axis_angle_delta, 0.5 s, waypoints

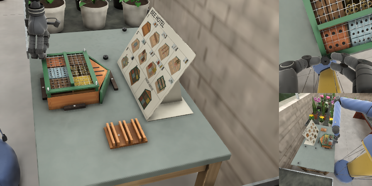R 468 -246 92, 0 0 -100, -49 -87 0, 27, tips 0 -25 159, 15 24 160, -15 24 160. Base. Camera 281 -1409 754, 40 69 -60, 89 -45 7

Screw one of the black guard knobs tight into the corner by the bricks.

position: 0.0 0.1 0.1; rotation: 0.00 -0.01 1.00 54.3; gripper: 2.7; thumb: 0.0 0.0 -0.1; index: 0.0 0.0 0.0; middle: 0.0 0.0 0.0
base: 0.0 0.1 0.0
